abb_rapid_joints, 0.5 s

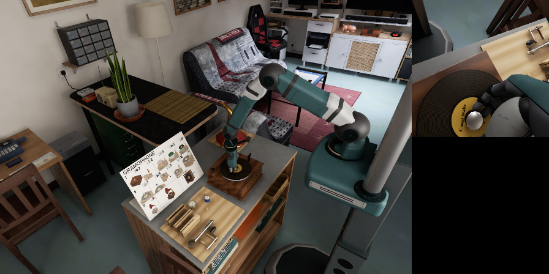R joints -10 57 99 24 -100, 529 43 157, 19 -57 -80, -27 75 -60, 42, tips 15 19 125, 24 75 126, 6 77 126. Torso joints 925. Base. Camera -7 891 1107, 52 -60 -60, -79 -61 -7
MoveAbsJ [-9.5,57.0,99.4,24.1,-99.8], vmax, fine, tool0;
g_MoveTo 42.2;
Set_thumb [15.3,19.1,124.5];
Set_index [23.9,75.3,125.6];
Set_middle [6.0,77.2,126.2];
Set_torso [924.7];
Set_base [0.0,0.0,0.0];

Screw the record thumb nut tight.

MoveAbsJ [-5.9,59.1,94.0,27.0,-36.1], vmax, fine, tool0;
g_MoveTo 26.2;
Set_index [23.4,74.0,125.4];
Set_middle [5.9,69.1,124.2];
Set_base [-0.1,0.0,0.0];
